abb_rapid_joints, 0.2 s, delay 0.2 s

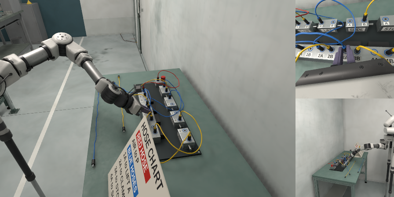R joints -50 99 113 113 147 60 -100, 851 11 71, 76 13 -64, 18 -98 2, 12. Torso joints 687. Base. Camera 683 -738 648, 18 82 -55, 97 -23 -2
MoveAbsJ [-50.1,99.3,112.6,113.4,146.8,60.5,-99.8], vmax, fine, tool0;
g_MoveTo 12.2;
Set_torso [686.6];
Set_base [0.0,0.0,0.0];

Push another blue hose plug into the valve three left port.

MoveAbsJ [-49.3,97.9,114.5,112.1,148.5,60.0,-100.8], vmax, fine, tool0;
g_MoveTo 0.0;
Set_torso [687.6];
Set_base [-0.1,0.1,0.0];
